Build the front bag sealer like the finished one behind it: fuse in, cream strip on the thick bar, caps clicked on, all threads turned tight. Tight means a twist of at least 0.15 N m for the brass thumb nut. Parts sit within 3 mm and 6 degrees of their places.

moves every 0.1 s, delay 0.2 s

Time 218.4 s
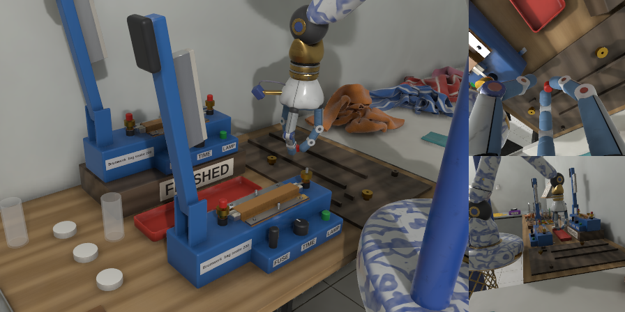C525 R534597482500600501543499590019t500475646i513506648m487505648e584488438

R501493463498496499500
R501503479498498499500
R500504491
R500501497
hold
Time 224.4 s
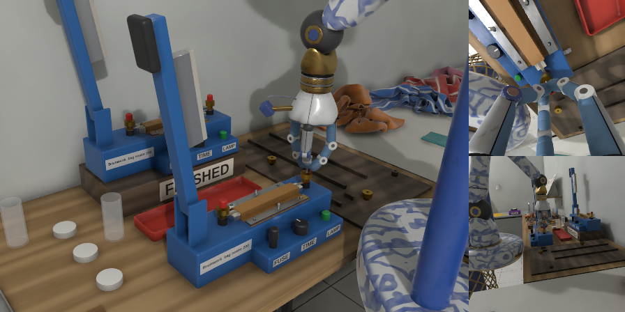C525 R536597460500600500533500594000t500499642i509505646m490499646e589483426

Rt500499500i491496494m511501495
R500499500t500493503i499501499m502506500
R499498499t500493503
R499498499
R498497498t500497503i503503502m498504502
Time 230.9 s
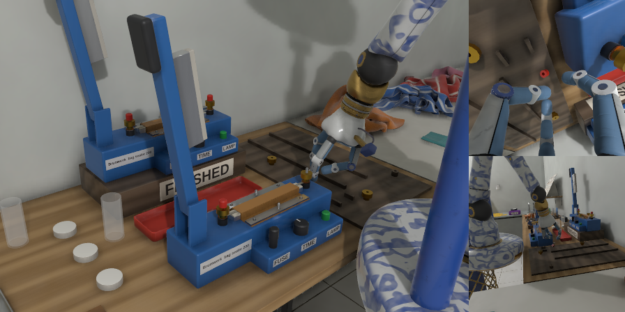C525 R548612479469595505406469516029t500499633i529516647m471516647e595486438

Rt500504500
Rt500507493m503498500
Rt500507495i497498500m504498499
Rt500507495i496498500m504497499
Rt500506495i496498500m504498500
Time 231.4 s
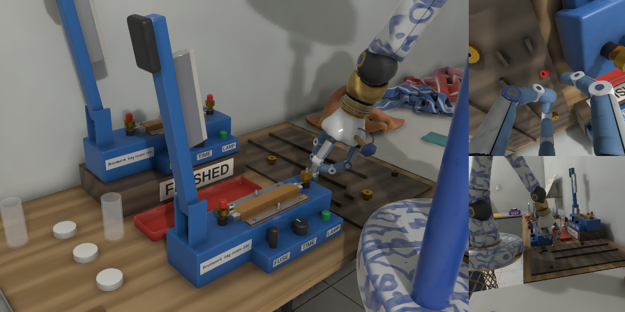C525 R548612479469595505406469516029t500507629i526515648m474515648e595486438

Rt500506495i496497500m504498500
Rt500506494i496497499m504498499
Rt500506494i496497499m504498499
Rt500506494
Rt500506494
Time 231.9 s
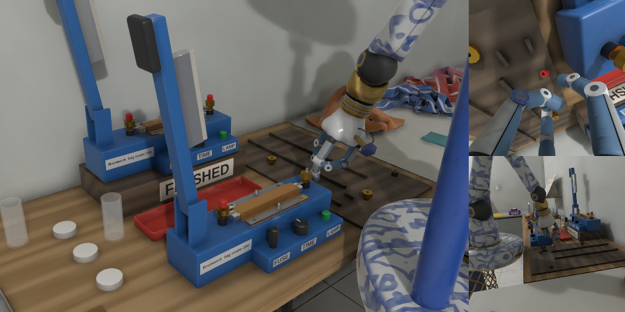C525 R548612479469595505406469516026t500517621i520512647m480512647e595486438

Rt500505494
Rt500504495
hold
Rt500501497
Rt500501498
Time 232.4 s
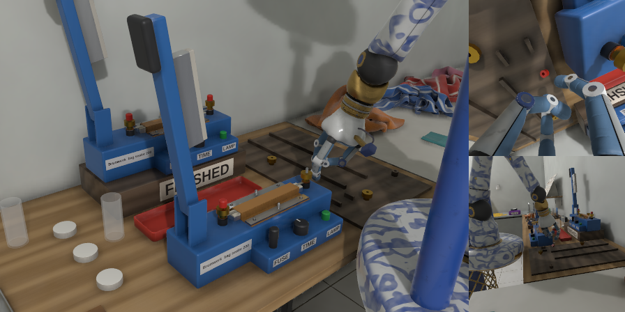C525 R548612479469595505406469516029t500525612i518510647m482511646e595486438

Rt500501498
Rt500501498
hold
Rt500501498
Rt500501498
hold
Rt500500498
Rt500500498
Rt500500498
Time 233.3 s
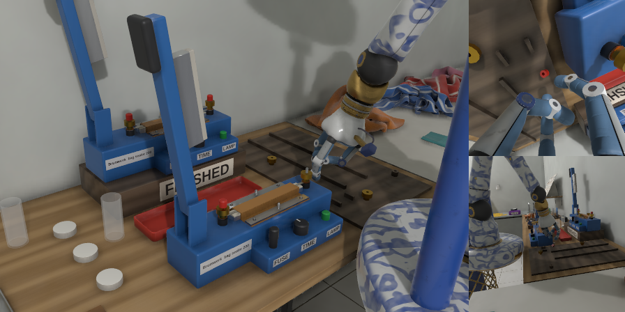C525 R548612479469595505406469516030t500528606i518510647m482511646e595486438

Rt500501497
R500503500500499500500
R500512500500498500500
R500520499500498500500
R501520499
R501515499
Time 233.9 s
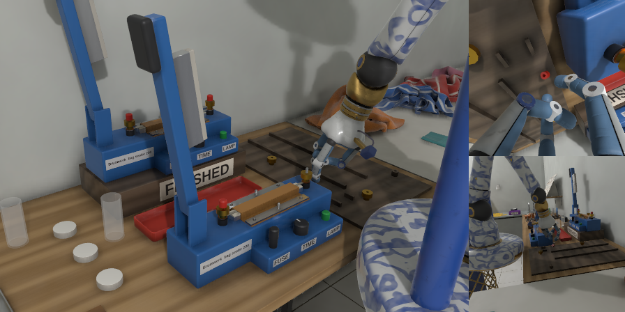C525 R548614479469595505406469515031t500529602i518510647m482511646e595487441

R500508500
R500502500
hold
hold
R500501500
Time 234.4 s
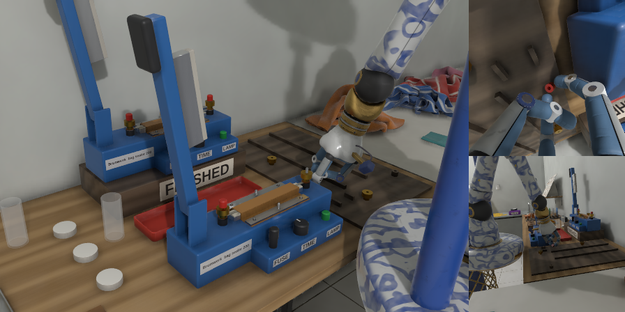C525 R548621479469595505406469514031t500529602i518510647m482511646e595490449

R500502500
R500503500
hold
hold
hold
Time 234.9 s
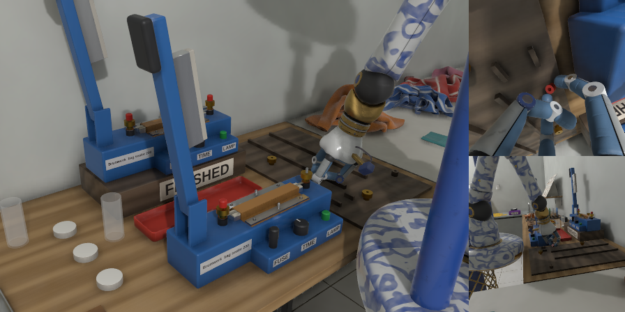C525 R548622479469595505406469514031t500529602i518510647m482511646e595491450

hold
Ri497499500m502498500
hold
Ri497499500m503498500
Ri498498500m503499500
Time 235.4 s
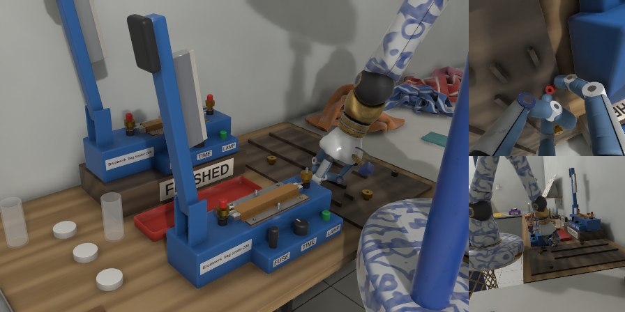C525 R548622479469595505406469514029t500529602i517510647m483510646e595491450

Ri498498500m503499500
Ri498498500m503499500
Ri497499500m503498500
Ri497499500
hold
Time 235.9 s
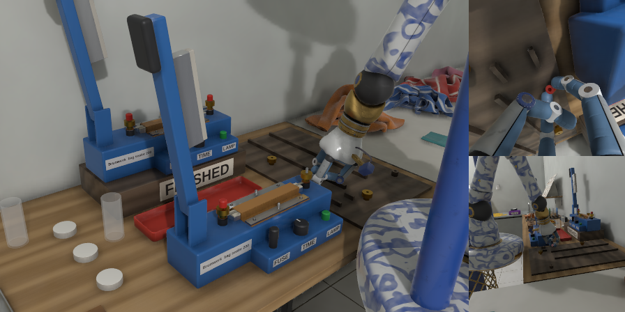C525 R548622479469595505406469514024t500529602i514508647m486508647e595491450

Ri497499500m503499500
Ri497500500
Rm503500500
Ri496500500m504500500
R500500500
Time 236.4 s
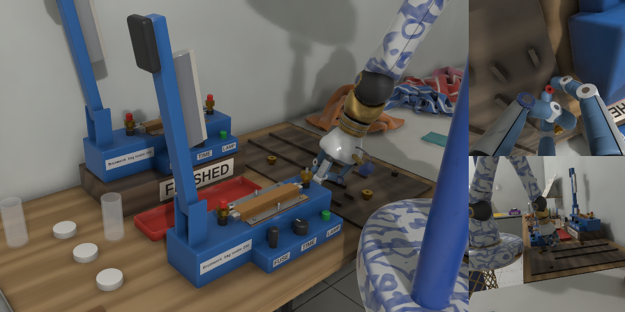C525 R548622479469595505406469514023t500529602i513507648m487507648e595491450

R500499500
hold
hold
Ri495497498m505497498
Ri494496497m506496497
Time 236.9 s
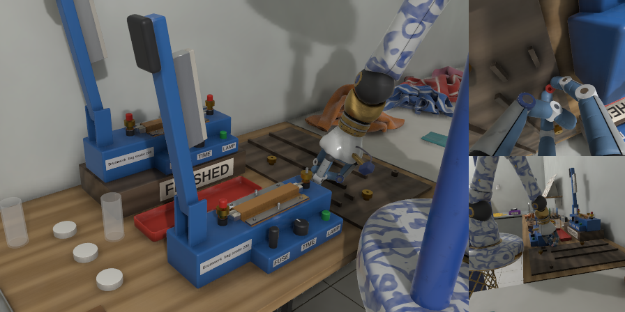C525 R548622479469595505406469514023t500529602i513508649m487507649e595490449

Rm506497497
Ri495499498m505499498
hold
Rt500499499
hold
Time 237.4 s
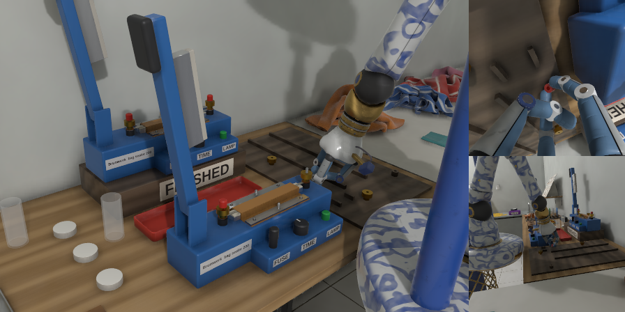C525 R548622479469595505406469514021t500529602i513505648m488505648e595490449

hold
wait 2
R500496500
R500492501
R499491504501500505500
R497493509502500511500
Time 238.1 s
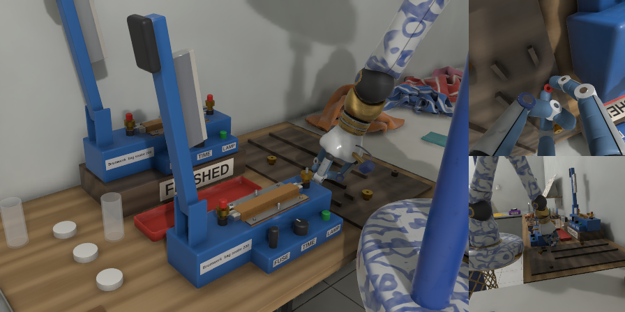C525 R548620479469595505406469514021t500528601i513505648m488505648e595490449

R497496513502500515500
R495498515502500518500
R494500517503500519500
R494502517504500519500
R494505514504500517500
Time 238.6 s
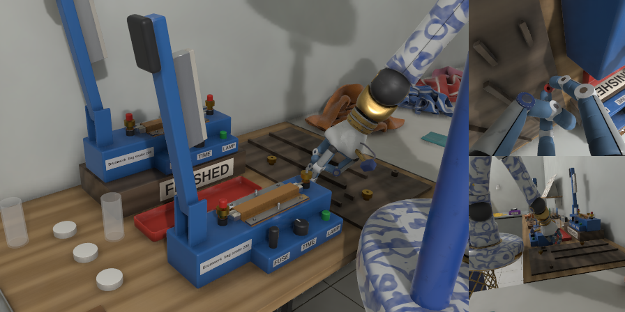C525 R545618485448585507416447513020t500528601i513505648m488505648e615496458

R496507511503500513500
R497509507501500508500
R498510502501500504500
R499507500
hold
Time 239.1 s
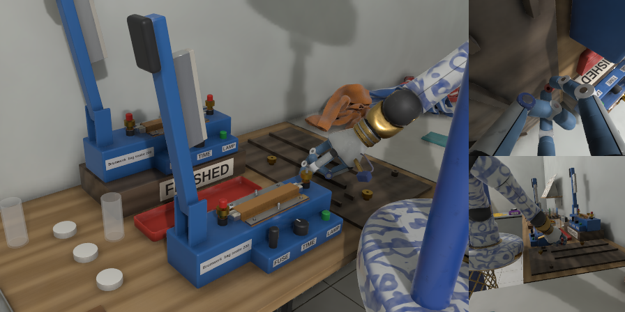C525 R542621491429570510431429510021t500528601i513505648m488505648e644521471

hold
hold
R501502500
R501504500
R500504500
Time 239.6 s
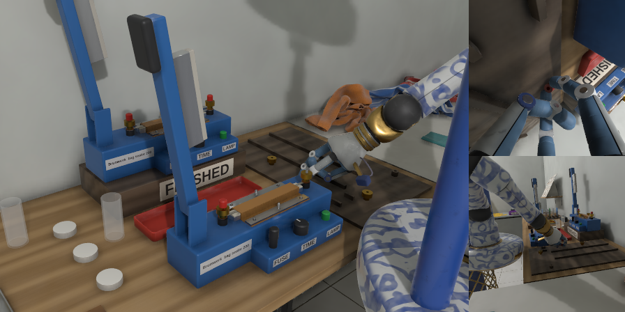C525 R542622491429570511431428510020t500528601i513505648m488505648e646525472

R500500500
Rt500500499
hold
Rt500500499
hold
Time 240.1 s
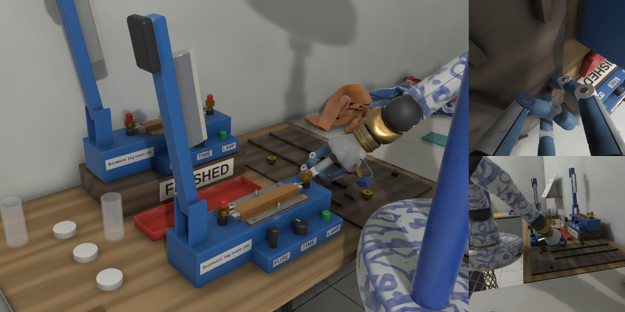C525 R542623491429570511431428510021t500528601i513506648m488506648e647526473

Rt500500501
Rt500500502i503502500m498501500
Rt500500501
Rt500500499m498502500
Rt500499499i503502500m498502500
Rm498502500
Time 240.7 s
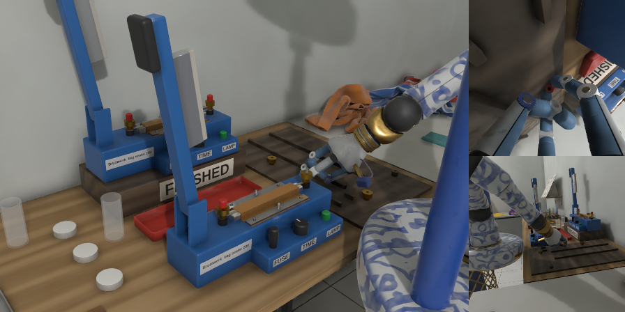C525 R542623491429570511431428510024t500528601i515507648m486507648e647526473

Rt500500499i502502500m498502500
Ri502502500m498502500
Ri502502500m498502500
Rt500501501i502502500m497502500
Rt500501502i502502500
Rt500500503m497501500
Ri501501499m498501499
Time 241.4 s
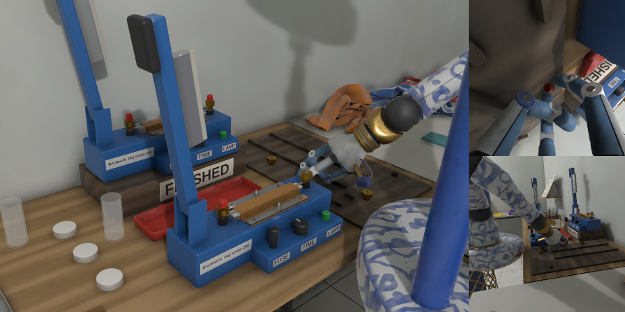C525 R542623491429570511431428510031t500528600i519511648m482511648e647526473

Rt500500501
Ri500500499
R500497500t500500499m500500499
R500495500
R500494500498501496500
R499494500497501489500t500500501
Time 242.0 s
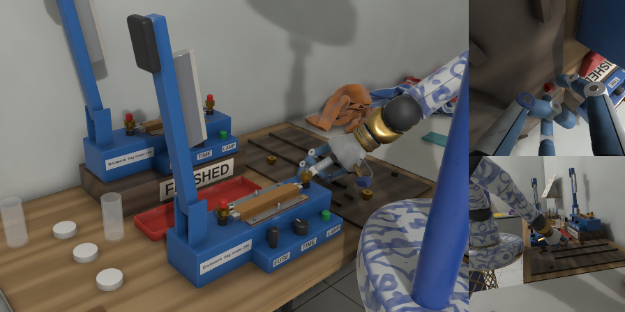C525 R542623491429570511431428510034t500528602i520512647m480512647e646525472

R498496500496500484500
R498497500496501481500
R498496501496501480500e408452470
R497495501496501480500t500500499e415467467
R497496501496501480500e427481469
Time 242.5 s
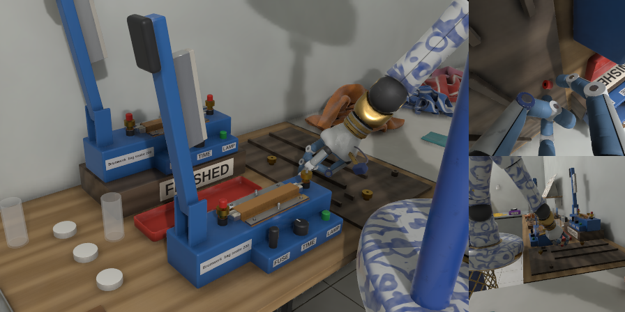C525 R543621491446584507417446514033t500528603i520512647m480511646e619502466

R497496501496501480500e442492476
R497497501495501479500e454500484
R496499501494501473500
R495500501493501465500
R495500502493501463500
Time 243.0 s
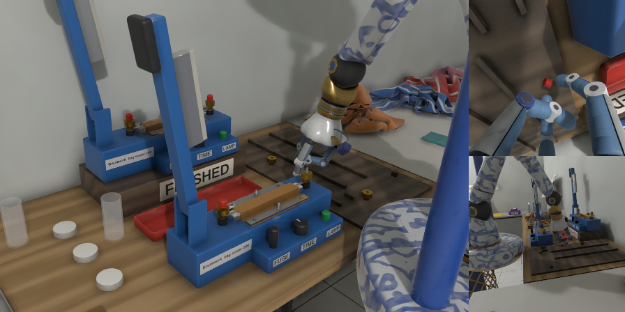C525 R541619491480598501404480519033t500528602i520512647m480511646e584493451

R496501502493501465500
R496501502494501468500t500500499
R496502501495501472500t500501500
R498504500496501479500t500500501
R500505501497500486500
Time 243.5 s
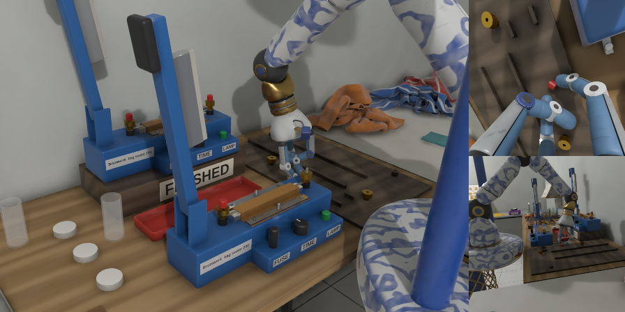C525 R540618491540591489411542520033t500528602i520512647m480511646e556508452

R501504501498500492500
R501502500
Rt500500499
hold
hold
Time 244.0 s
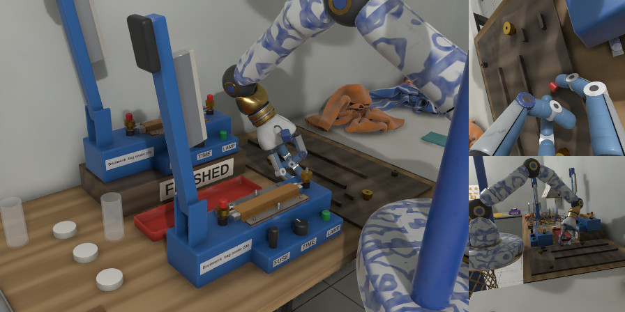C525 R540619491560579485424562519033t500528603i520512647m480511646e547519454

R501502500500499500500t500500501
R501504499500498500500
R500505499500498500500
R500505500500498500500
R501504500t500500499
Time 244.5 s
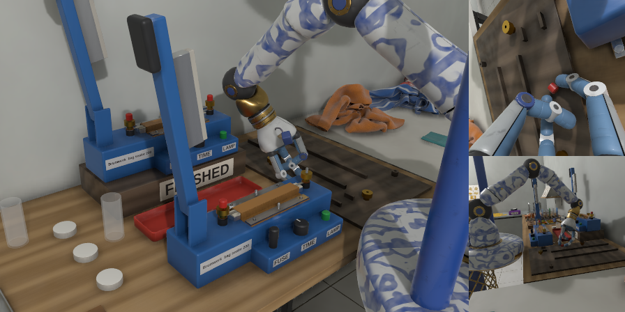C525 R540620491560579486423562517034t500528603i520512647m480511646e546519454

R500499500500501500500i499501500
Ri500503500m501502501
Rt500500501m500501501
Ri500501500
hold
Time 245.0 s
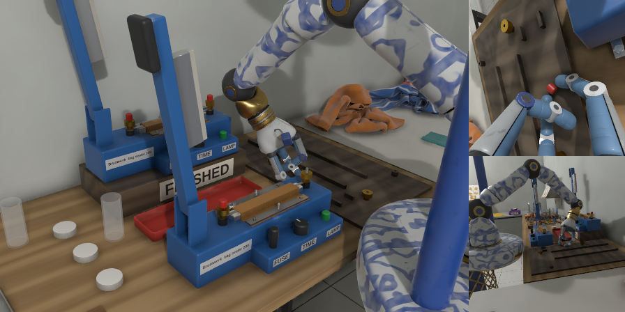C525 R540620491560579486423562517033t500528602i519512646m480511647e546520454

Ri500499500
R501500500t500500499i498498501m503498500
hold
Ri497498500
Rm502499500
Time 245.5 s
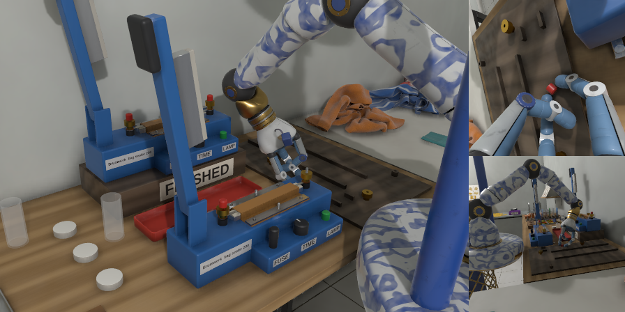C525 R540620491560579486423562517031t500528602i519511647m482511647e546520454

Rm501500500
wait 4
Rm499500500
hold
hold
hold
R500500500
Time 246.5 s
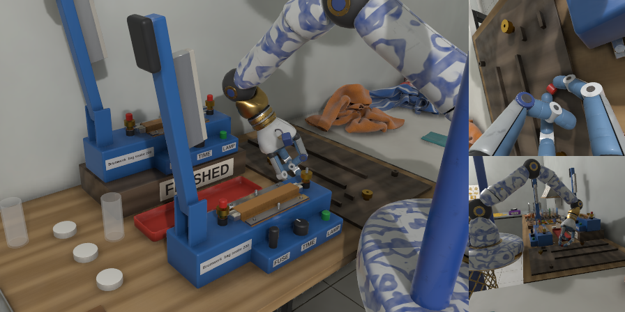C525 R540620491560579486423562517028t500528602i517510647m483510647e546520454

R500501500
hold
R500501500
Rm501500500
R500500500m501501500
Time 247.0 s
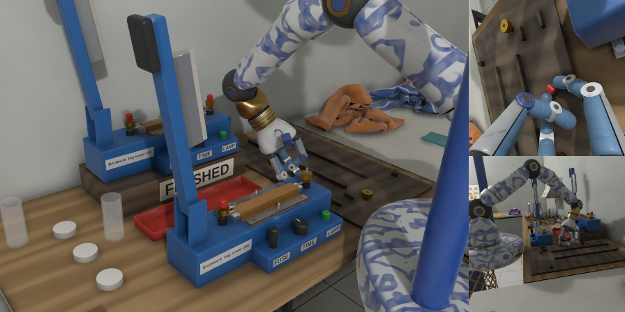C525 R540621491560579486423562517028t500528602i516509647m483509647e546520454

Ri500501500
Rm501502500
Rm500502500
Rm500503500
Rm499502500
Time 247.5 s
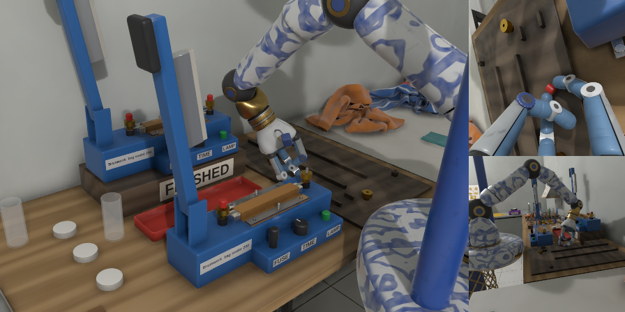C525 R540621491560579486423562517027t500528602i516509647m484509646e546520454

Rm498502501
Rm497502501
Ri497499500m498501501
Rm502498500
Ri498498500
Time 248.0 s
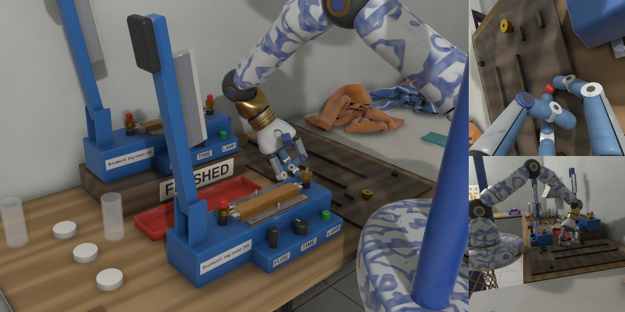C525 R540621491560579486423562517028t500528602i516509647m484510646e546520454

Ri498498500
Ri498498500m501499500
Ri497499500
Rm501499500
Ri497499500
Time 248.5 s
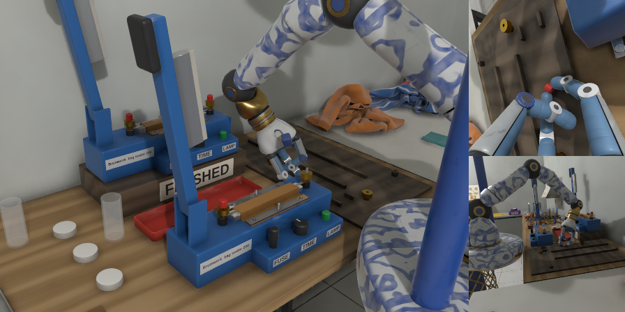C525 R540621491560579486423562517024t500528602i513507647m485508646e546520454

Ri497500500m502499500
Ri497500500m502499500
Rt500500499i497500500
Ri496500500m502499500
Rt500500501i496499499
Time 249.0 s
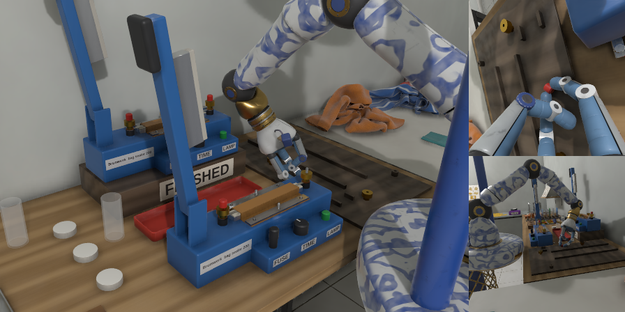C525 R540621491560579486423562517023t500528602i512507648m485507647e546520454

Ri502502500m502499500
hold
Rm503499499
Rt500500499i502503500m502500499
Rm500502499
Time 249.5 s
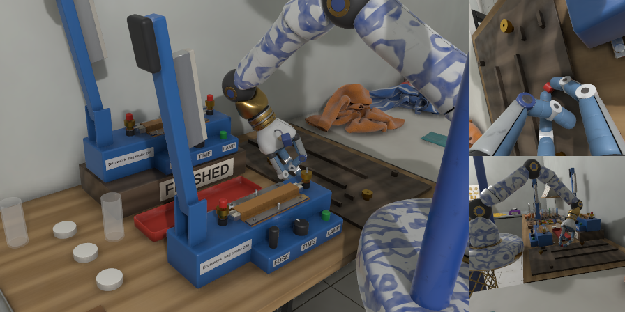C525 R540621491560579486423562517023t500528603i513507648m485506648e546520454

Ri502503500m499503500
Ri503503501m498503500
Rt500500501i504503502
Rm499500500
Rm500499501
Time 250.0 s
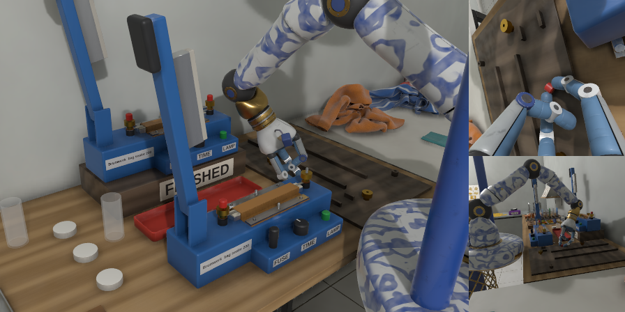C525 R540621491560579486423562517025t500528602i514508647m485509647e546520454

Rm500498500
Rt500500499i502502501m501499500
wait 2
R501499500t500500501i501502501
R501499500500498500500t500500501i500502501
R502499499500492500500
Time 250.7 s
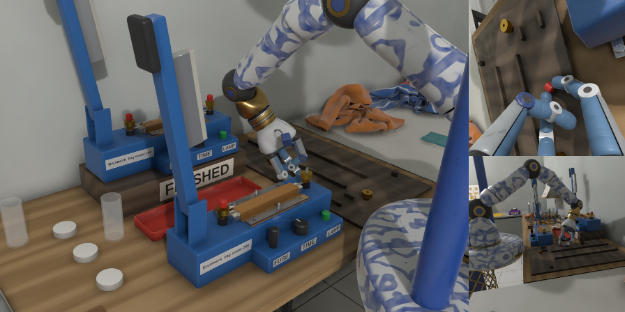C525 R540621491560579486423562517025t500528602i515508648m485508647e546520454

R503500499500486500500i500501501
R503500499500489500500t500500499i501500501
hold
Ri502500501
Rt500500501i503500500
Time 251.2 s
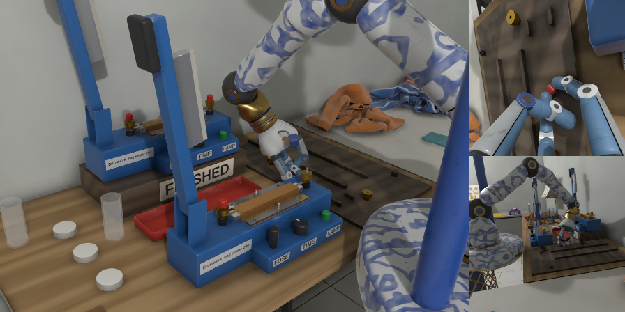C525 R541620491562579495422562505025t500528602i514509648m485508647e546517452

R500500500t500500501i503501500m503499500
Ri497498499
Ri497499500m503499500
Rt500500499m503499500
Ri497499500m503499500
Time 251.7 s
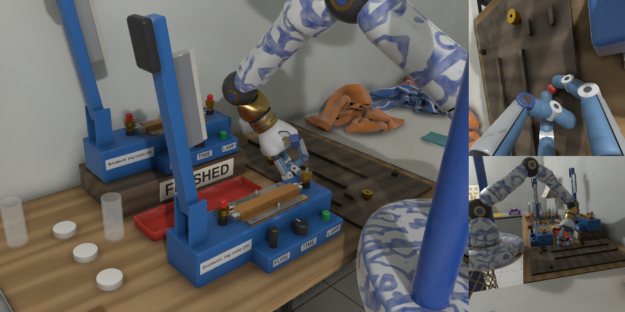C525 R541620491562579495422562505024t500528603i515508648m487507647e546517452

Ri496500500m503500500
Rt500500501i495500500m504500500
Ri495500499m504501500
Rm505501499
Rm506500499
Rt500500499
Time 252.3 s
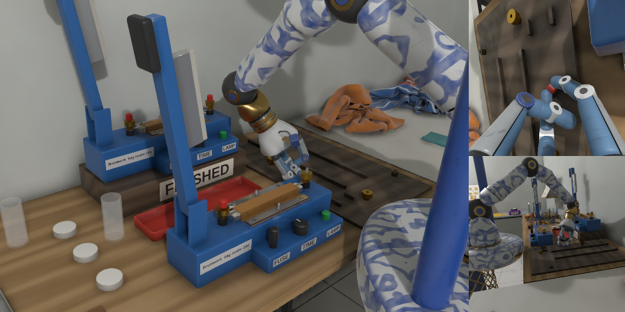C525 R541620491562579495422562505022t500529603i513507650m488506649e546517452

hold
hold
R500498500
R500495500
R501490500
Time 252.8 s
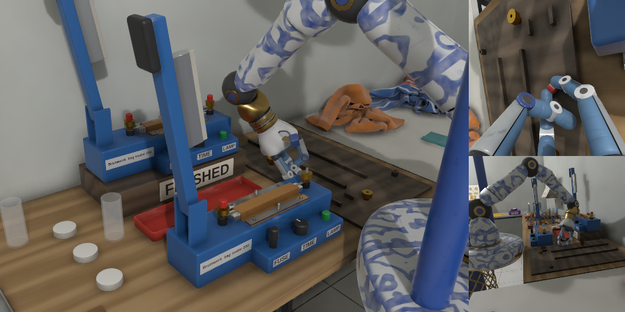C525 R541620491562579495422562505022t500529602i514507650m489506649e546517452

R501488500
R500492500
R500497500
hold
hold
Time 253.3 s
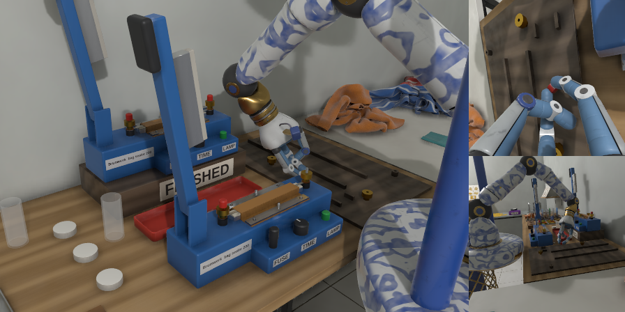C525 R541616491562579495422562505021t500529602i514508650m489506649e548515451

R501495499499498505500
R501489498497496510500
R502484497495493514500
R503480497493491519500
R504475496492490524500
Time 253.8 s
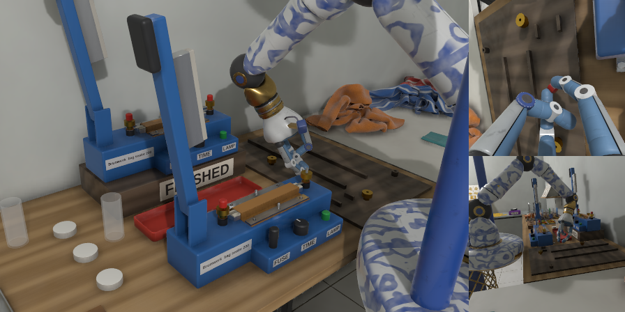C525 R541613490553584495416554499021t500528602i514508650m489506649e552510450

R504472494490488527500
R503472490489486530500
R502474486489486532500
R501478481488486532500
R500484476488485532500
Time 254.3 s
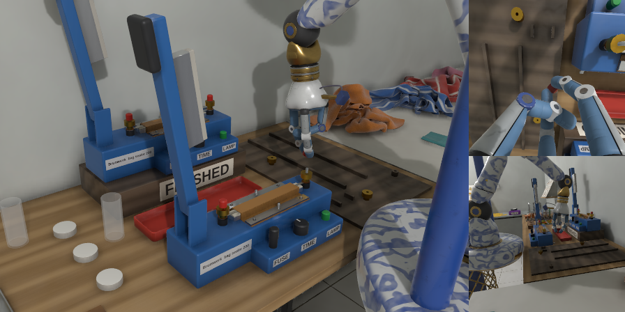C525 R542599486509599486404505472022t500529602i514508650m489506649e577493445

R499491475488486532500
R498495475489487530500
R497496476490488528500
R497498477490488525500e507506516
R497503481491490521500
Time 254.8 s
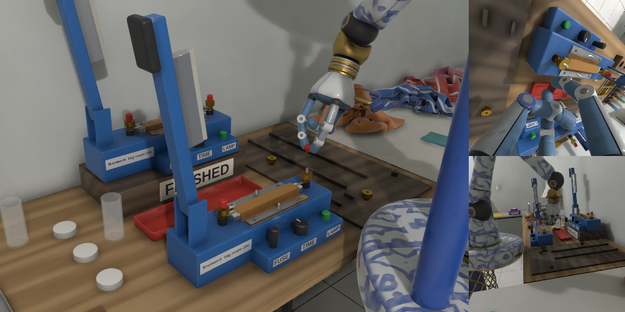C525 R541593472462584461429447454021t500528602i514508650m489506649e594487442

R497509486493493517500
R498510490496496510500
R499509494
R500506497
R500502499
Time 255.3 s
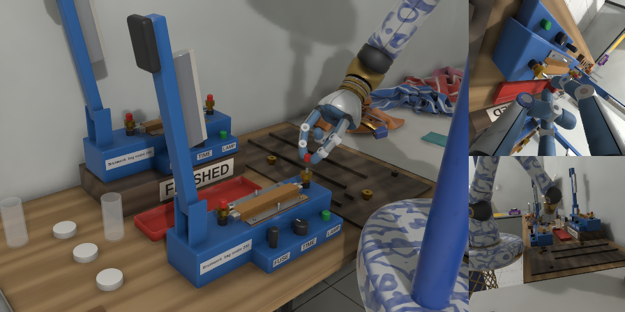C525 R539595463446565446455424453022t500529602i514508650m489506649e596492452

R500500500500499500500
hold
R500500500500500500500
R500502499
R500504499
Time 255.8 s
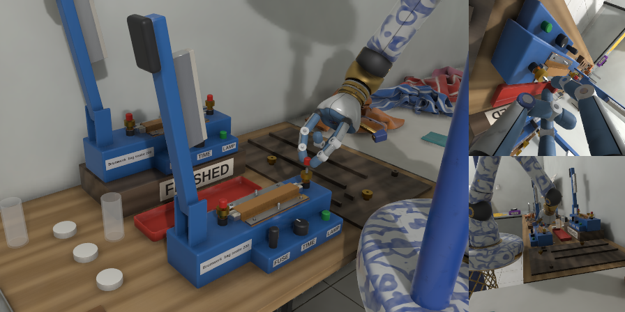C525 R539596463447564445456424453022t500529602i514508650m489506649e596492453

R500505499
R501505499
R501505500
R500505500
hold
